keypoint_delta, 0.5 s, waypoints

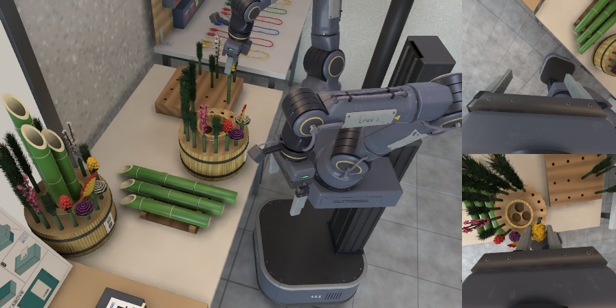R 23 788 1092, -17 98 7, 36 0 93, 30. L 141 709 541, -3 100 -1, -31 0 95, 110. Base. Camera 1142, 2 74 67, 100 -3 0

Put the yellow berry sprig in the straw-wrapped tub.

R537524472501501508506501496 L500500500 B500500500
